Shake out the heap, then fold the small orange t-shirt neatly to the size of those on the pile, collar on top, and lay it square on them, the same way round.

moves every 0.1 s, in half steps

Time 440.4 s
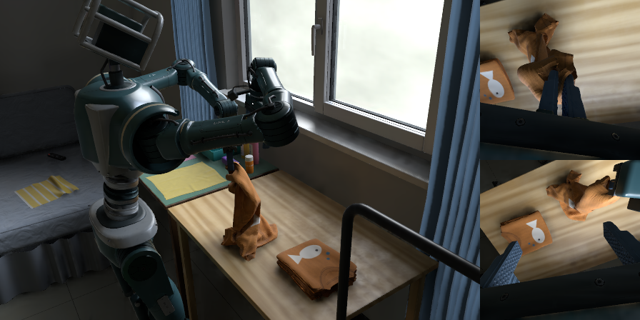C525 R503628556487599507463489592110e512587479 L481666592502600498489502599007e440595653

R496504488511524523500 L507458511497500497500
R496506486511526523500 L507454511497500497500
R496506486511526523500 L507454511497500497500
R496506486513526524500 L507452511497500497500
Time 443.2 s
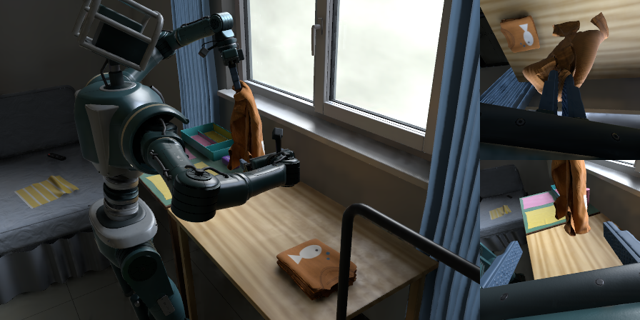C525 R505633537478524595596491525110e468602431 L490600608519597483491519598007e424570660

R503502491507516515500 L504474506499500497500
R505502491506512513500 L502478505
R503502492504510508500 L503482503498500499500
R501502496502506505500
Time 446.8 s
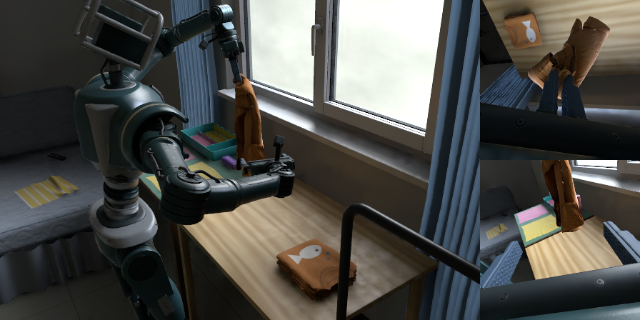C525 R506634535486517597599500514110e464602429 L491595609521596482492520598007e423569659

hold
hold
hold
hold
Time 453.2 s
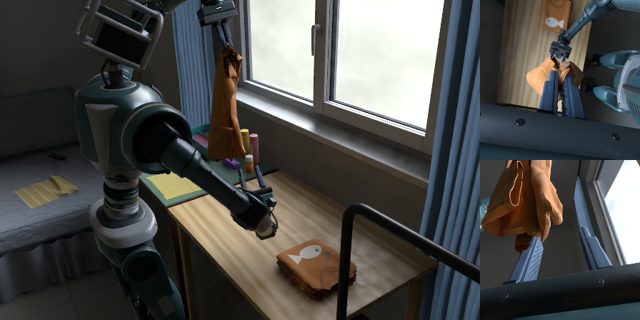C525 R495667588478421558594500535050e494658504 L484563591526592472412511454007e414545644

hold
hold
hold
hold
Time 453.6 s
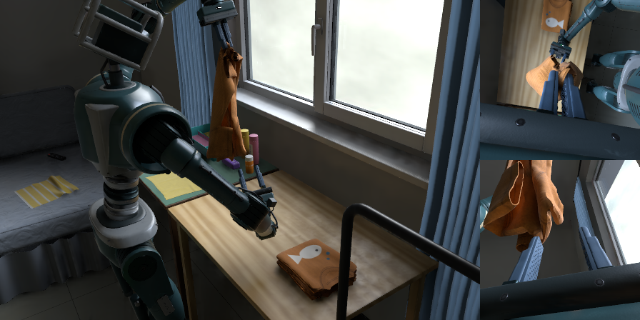C525 R495667588478421558594500535050e494658504 L484563591526592472412511454007e414545644

hold
hold
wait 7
R500488511506496502500
R501476522509490505500
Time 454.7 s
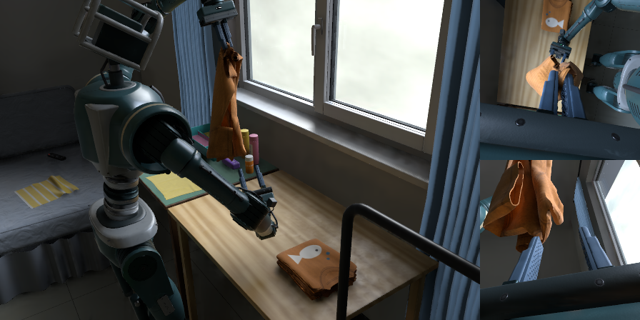C525 R495666589478421557593500536050e494658505 L484563591526592472412511454007e414545644

R500468530513488507500
R500468530513486507500
R500468530513486507500
R501472526511488506500
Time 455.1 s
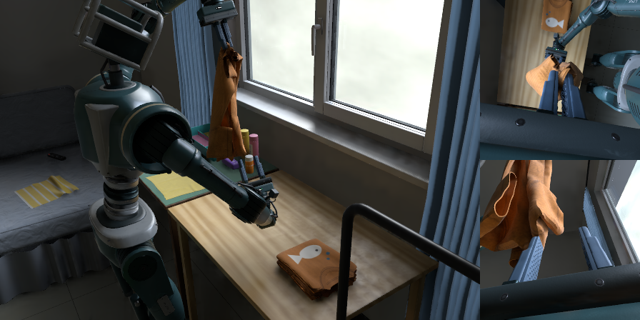C525 R495659595477415547589500545050e493658514 L484563591526592472412511454007e414545644

R500482517
hold
hold
hold
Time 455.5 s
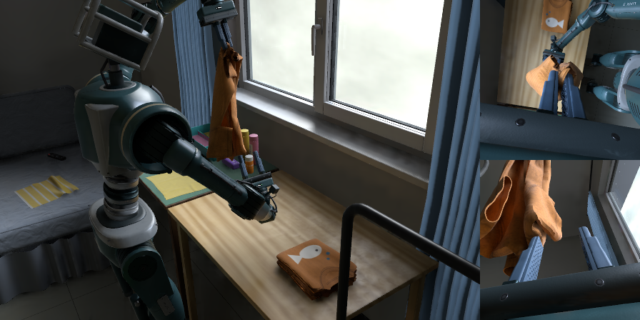C525 R495657597477413544588500547050e493658517 L484563591526592472412511454007e414545644

hold
hold
hold
hold
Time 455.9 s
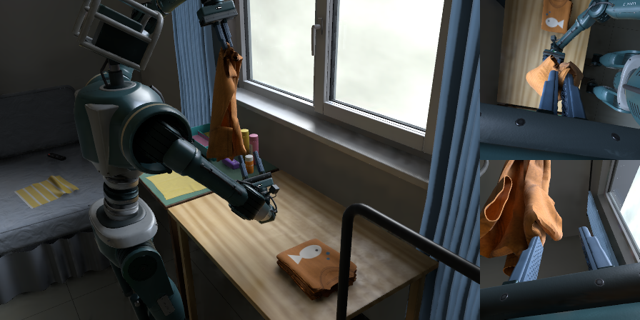C525 R495657597477413544588500547050e493658516 L484563591526592472412511454007e414545644

hold
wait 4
R496488505
R494478511
R493468514
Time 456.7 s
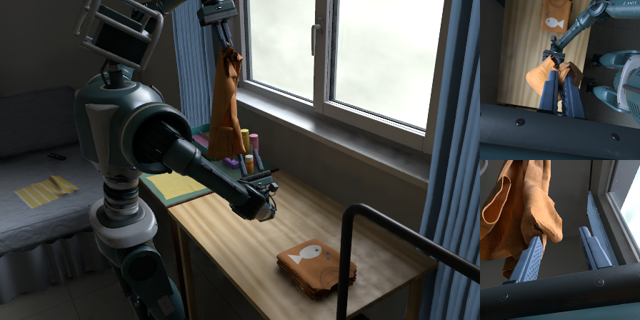C525 R495655598477413544588501547050e494657516 L484563591526592472412511454007e414545644

R490466516e515484499
R490462518e517484500
R490464518
R492468516
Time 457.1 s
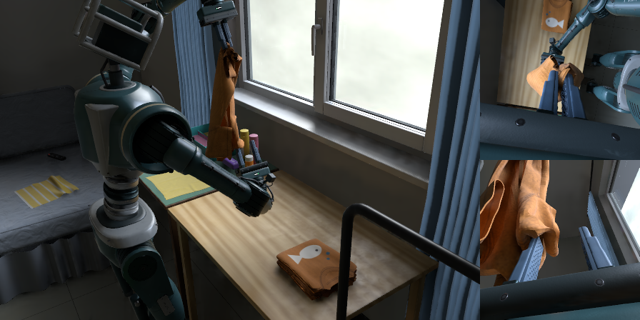C525 R493647602477413544588501547050e497654515 L484563591526592472412511454007e414545644

R493474513501500498500
R495484507
hold
hold
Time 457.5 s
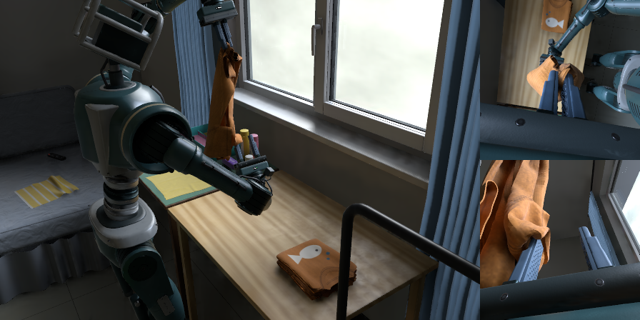C525 R492644604476413544588500547050e497653515 L484563591526592472412511454007e414545644

R500500500
hold
R500500500500500500460
R500500500500500500460
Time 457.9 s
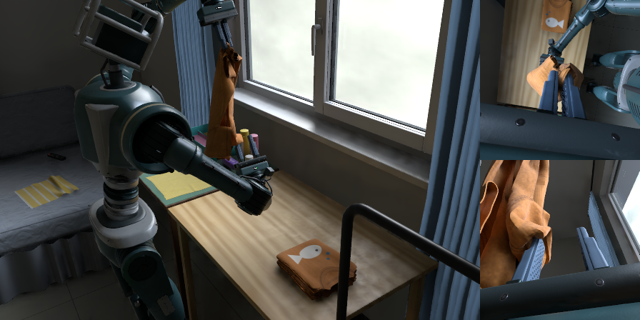C525 R492644604476413544588500547040e497653515 L484563591526592472412511454007e414545644

R500500500500500500460
R500500500500500500464
hold
hold
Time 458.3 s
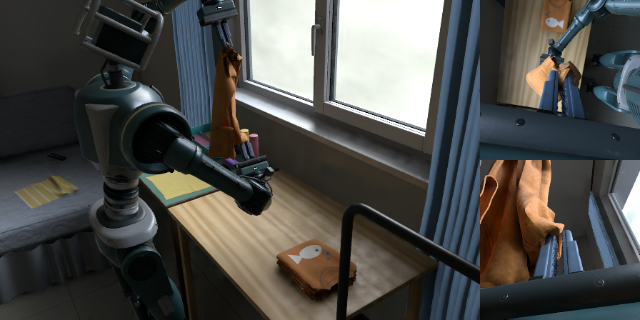C525 R492644604476413544588500547004e497653515 L484563591526592472412511454007e414545644

hold
hold
hold
hold
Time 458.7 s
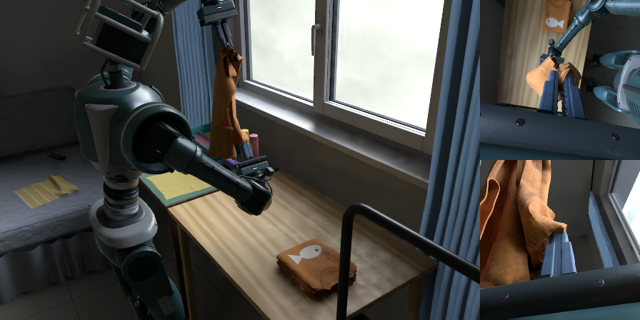C525 R492644604476413544588500547000e497653515 L484563591526592472412511454007e414545644

hold
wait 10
R503512499500500500540
R504526495500500500540
R508538490500500500540
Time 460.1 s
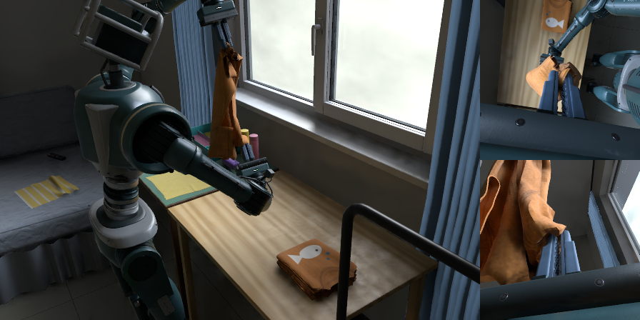C525 R492646603476413544588500547009e496654516 L484563591526592472412511454007e414545644

R509544486500500500540
R510550482500500500540
R512550477500500500533
R514542471
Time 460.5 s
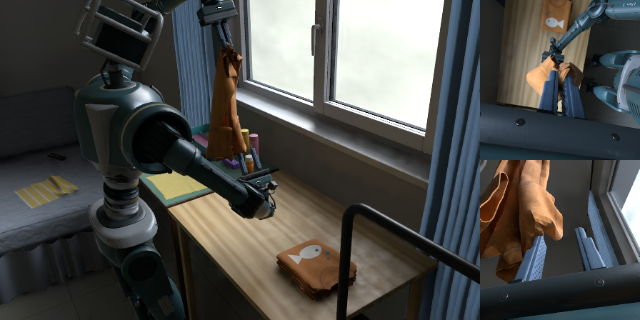C525 R495656599476413544588500547045e493658518 L484563591526592472412511454007e414545644

R514528467498500499500e502500488 L500502500
R515514459492500497500 L501510504502500501500
R517502453486502493500 L503520510504498501500
R516498444482504491500 L504530514507498505500
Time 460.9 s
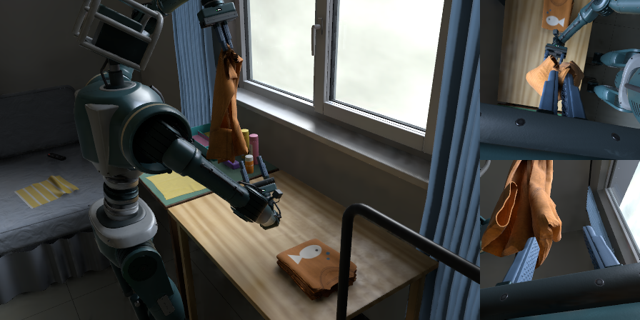C525 R498660591474417549588500547060e495657510 L485565592526593473412511454007e414545644

R516496438482504491500 L502538518509500505500
R517496434484502492500 L503546520511500506500
R516494436484502490500e523460423 L503552520511498506500
R514492441484502490500e519456428 L502554518511498506500
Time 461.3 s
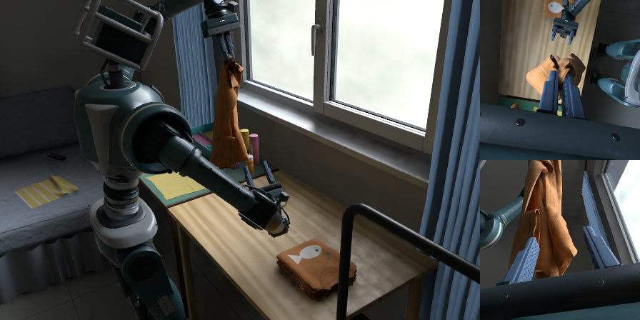C525 R501659578471425560589500545060e501650492 L486575596522595480412511454007e415547646

R512492447484504492500e513456433 L502554513509500505500
R508490458482502491500 L500554511504500506500
R507488468480502491500 L501552509502500505500
R504484476480502491500 L499554508505500504500
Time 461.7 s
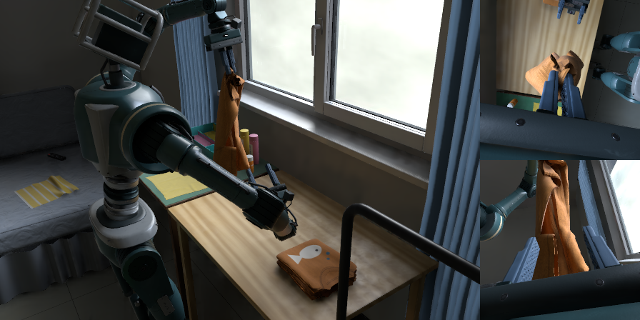C525 R503657569468436570590501543060e503641479 L486586598518597484411509455007e416550649

R502480477480504491500 L499556508505500504500e504510508
R498474480480504491500 L499554508503500503500e504508508
R498470480480502491500 L500554506502500505500
R499468485480502491500 L500556506504500506500
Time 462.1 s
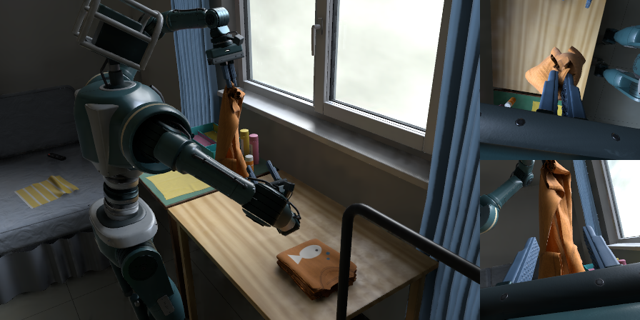C525 R503652564466449579592501540060e503630467 L486598600516598487411508455007e418553651

R498466487480502491500 L501556504505500504500
R497466490484502492500 L499550504503500503500
R496470494486502493500 L499546504503500503500
R497478497489502494500 L499538502
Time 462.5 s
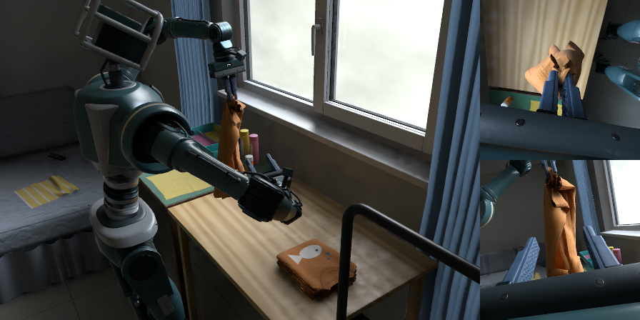C525 R502645562464462585592500539060e501621459 L486609601513599490411507455007e420556652

R499482497493502495500 L500528500501500503500
R500490500496500499500 L500512500
L500504500
R500500500
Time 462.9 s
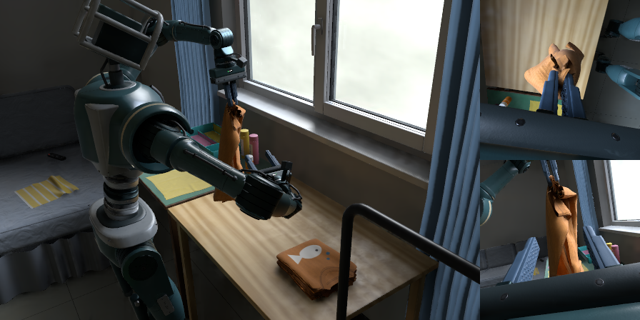C525 R502643562464466587592500538060e500619457 L486612601512599490411506455007e421557652

hold
hold
hold
hold
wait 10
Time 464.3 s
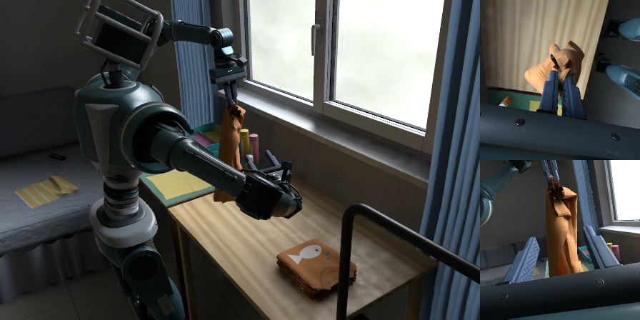C525 R502642562464466587592500538060e500619456 L486613601512599490411506455007e421557652

R492496510496508499482
R486492523492516499500
R477486534490524499500
R473484541488530498500
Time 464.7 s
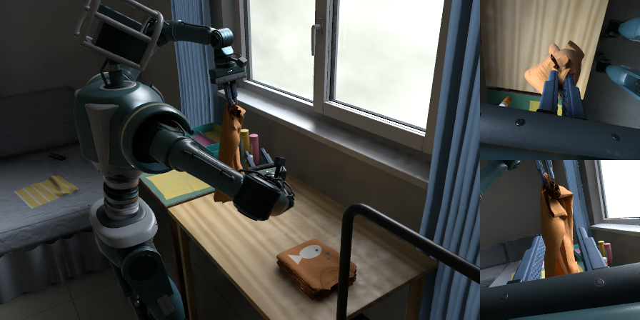C525 R500641566473470591596501529042e498618454 L486613601512599490411506455007e421557652

R470484543485532499500
R470484543485530499500
R473488533490520499500e486526493
R484494520494512500500e472548488
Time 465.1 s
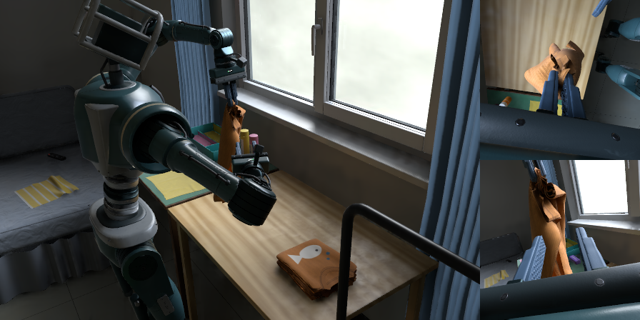C525 R493638575491479597600502509042e495621452 L486613601512599490411506455007e421557652

R492496512496510501500e463558489
R492496510496510499500e461558490
R492494510496510499500e460558494
R494496511498510499500e460558499
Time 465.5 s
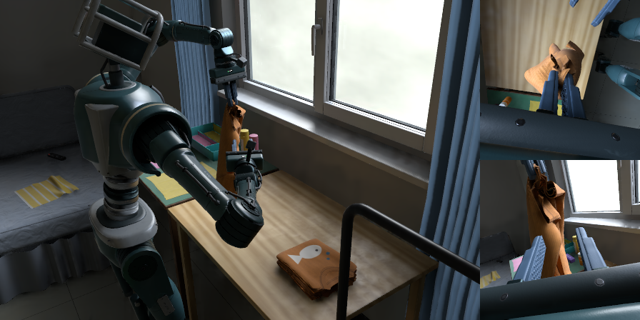C525 R491637577498482598600502502042e487633450 L486613601512599490411506455007e421557652

R493494513496510501500e458560504
R483490524492516499500
R475488534490526499500
R479488531490528499500
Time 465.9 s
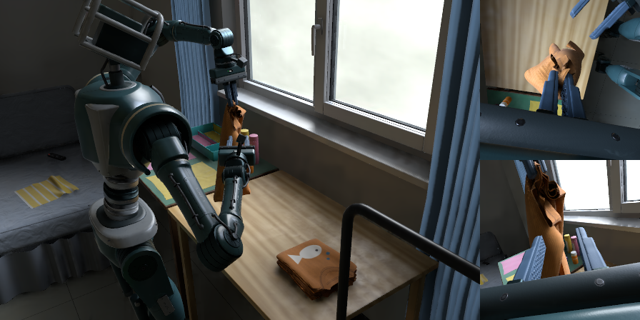C525 R488635582510487599600501490042e473653455 L486613601512599490411506455007e421557652

R486490523489522500500e424584558
R493494514494512500500e467538535
Re491514514
hold
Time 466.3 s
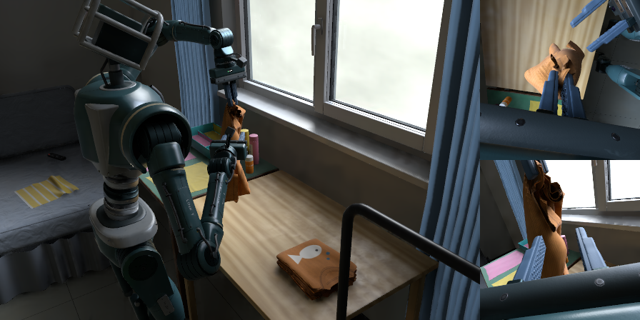C525 R486633585520491598598500479042e462665463 L486613601512599490411506455007e421557652

hold
hold
hold
R497500514e507506515
R497500527e515512531
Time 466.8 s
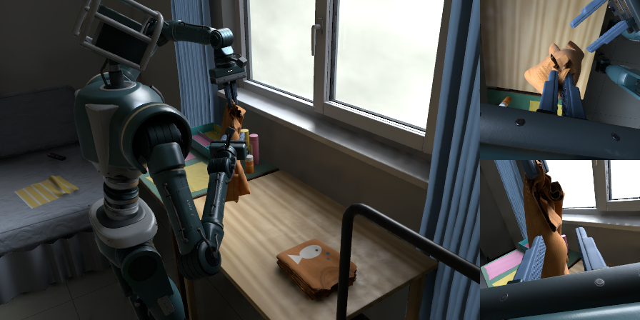C525 R486633586520491598598499480042e463665464 L486612601512599490411506455007e421557652

R499498538e521516541
R502498543499500502500e524514547
R504496544e528512548
R504496542e529508544
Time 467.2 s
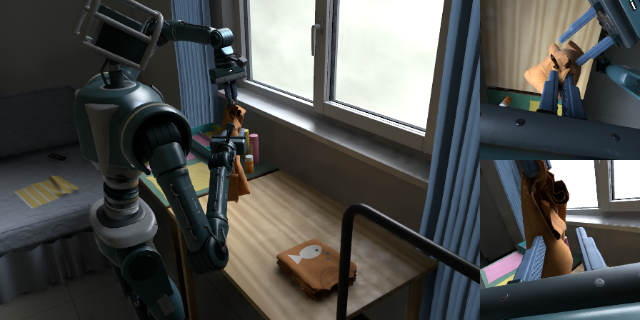C525 R486633595520492598598500480042e468668473 L486612601512599490411506455007e421557652

R506498538e531504538
R508498532e529498531
R504498518e519498517
Re507498505
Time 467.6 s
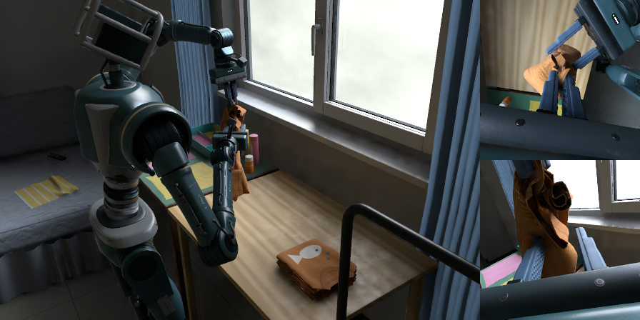C525 R487632602520492598598500480042e473669480 L486613601512599490411506455007e421557652

hold
hold
hold
hold
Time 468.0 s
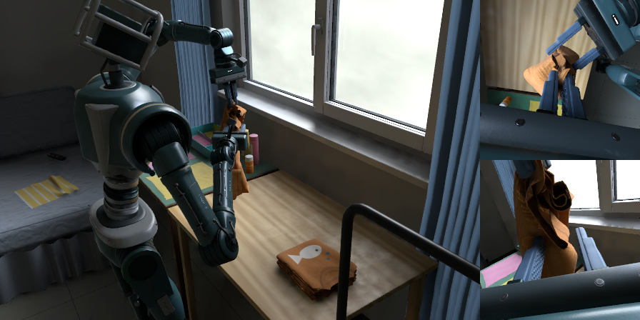C525 R487632601520492598598500480042e473668480 L486613601512599490411506455007e421557652

hold
hold
hold
hold
